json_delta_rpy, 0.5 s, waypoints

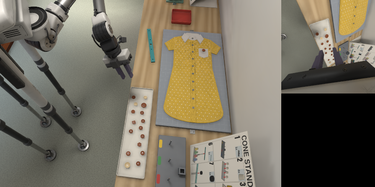R 551 -253 207, 25 -42 -87, 82 -39 43, 30. Base. Camera 438 -766 984, 16 46 -88, 94 -33 0

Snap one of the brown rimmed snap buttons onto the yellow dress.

{"arm": {"position": {"x": 5.9, "y": -17.9, "z": -64.5}, "rotation": {"roll": -3.1, "pitch": 12.9, "yaw": 33.2}}, "base": {"forward": 0.1, "left": -0.3, "turn_left": 0.0}}
